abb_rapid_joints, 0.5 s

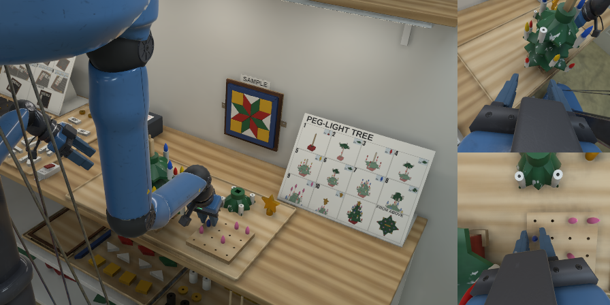R joints 1 -6 85 0 -55 -1, 472 -225 43, 41 -1 -91, -1 -100 0, 25. L joints 14 -16 113 44 -84 -74, 407 141 198, 36 -62 -70, -86 -51 0, 62. Torso joints 845. Base. Camera -604 -678 989, 80 30 -52, 37 -93 4
T_ROB_R: MoveAbsJ [1.5,-6.5,85.4,0.3,-54.8,-1.1], vmax, fine, tool0;
T_ROB_R: g_MoveTo 24.6;
T_ROB_L: MoveAbsJ [14.5,-16.3,113.4,44.1,-83.8,-73.8], vmax, fine, tool0;
T_ROB_L: g_MoveTo 62.1;
Set_torso [845.0];
Set_base [0.0,0.0,0.0];

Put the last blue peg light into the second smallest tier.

T_ROB_R: MoveAbsJ [1.3,-6.3,84.2,0.2,-53.7,-0.9], vmax, fine, tool0;
T_ROB_R: g_MoveTo 0.0;
Set_base [-0.1,0.0,0.0];
